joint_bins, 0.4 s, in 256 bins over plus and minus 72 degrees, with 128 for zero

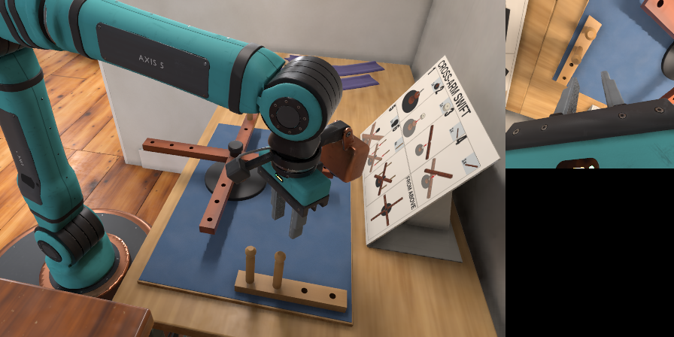R joints 21 2 95 1 84 -59, 635 -222 171, 0 1 -100, -60 80 1, 36. Camera 597 -616 609, -4 77 -64, 100 7 2

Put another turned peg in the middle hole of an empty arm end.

130 129 131 128 125 126 84
